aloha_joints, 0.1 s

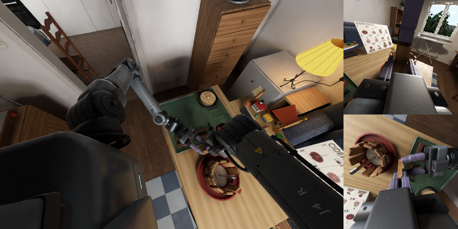R joints 119 -8 -116 100 -55 23 -13, 378 90 286, 0 0 -100, -52 85 0, 11. L joints 28 67 -90 120 29 18 42, 369 106 218, 52 -85 0, -85 -52 0, 40. Torso joints 772. Base. Camera 180 59 824, 14 42 -90, 95 -32 0
[0.488, 1.164, -1.574, 2.090, 0.510, 0.321, 0.726, 0.42, 2.073, -0.141, -2.024, 1.748, -0.965, 0.399, -0.220, 0.12, 0.772, 0.000, 0.000, 0.000]

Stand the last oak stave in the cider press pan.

[0.486, 1.162, -1.574, 2.086, 0.513, 0.326, 0.724, 0.53, 2.072, -0.141, -2.025, 1.746, -0.965, 0.401, -0.221, 0.00, 0.772, 0.000, 0.000, 0.000]
